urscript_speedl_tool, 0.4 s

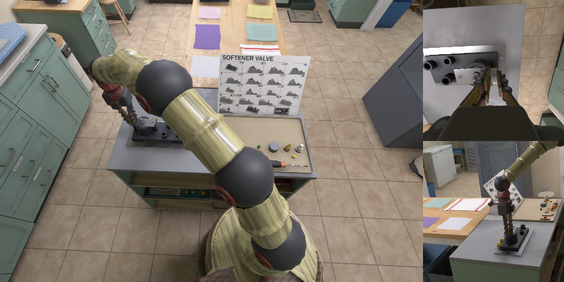R -360 737 553, 1 100 0, -100 1 5, 15. Camera 861, 0 86 52, 100 -1 0

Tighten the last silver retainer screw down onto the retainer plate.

speedl(in_tool([0.002, -0.003, 0.001, -0.01, 0.00, -0.50]), a=5)
rq_move(227)
